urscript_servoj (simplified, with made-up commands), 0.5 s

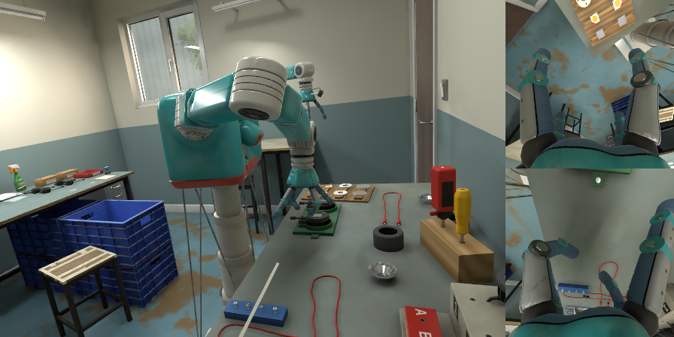R joints 83 68 -99 134 -99 70 -47, 302 -256 126, -6 -7 -100, 64 -77 1, 44, tips 0 -28 111, 96 0 108, 0 28 111, -95 0 110. L joints 78 104 -62 128 -68 91 -47, 314 395 319, -1 0 -100, 0 -100 0, 126, tips 0 73 123, 73 0 123, 0 -73 123, -73 0 123. Torso joints 512. Base. Camera 366 -1066 453, -22 95 -23, 97 20 -13
right: servoj([1.4539, 1.1807, -1.7227, 2.3424, -1.7195, 1.2226, -0.8130])
right: rq_move(167)
right: set_thumb([0.000, -0.028, 0.111])
right: set_index([0.096, 0.000, 0.108])
right: set_middle([0.000, 0.028, 0.111])
right: set_ring([-0.095, 0.000, 0.110])
left: servoj([1.3572, 1.8212, -1.0893, 2.2366, -1.1913, 1.5805, -0.8149])
left: rq_move(0)
left: set_thumb([0.000, 0.073, 0.123])
left: set_index([0.073, 0.000, 0.123])
left: set_middle([0.000, -0.073, 0.123])
left: set_ring([-0.073, 0.000, 0.123])
set_torso([0.512])
set_base([0.000, 0.000, 0.0000])

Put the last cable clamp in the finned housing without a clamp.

right: servoj([1.3678, 1.5125, -1.7541, 2.3517, -1.7120, 1.1336, -0.4467])
right: set_thumb([0.000, -0.029, 0.111])
right: set_index([0.096, 0.000, 0.109])
right: set_middle([0.000, 0.029, 0.111])
right: set_ring([-0.097, 0.000, 0.108])
left: servoj([1.3565, 1.8211, -1.0898, 2.2376, -1.1927, 1.5794, -0.8144])
set_base([0.000, 0.000, -0.0004])
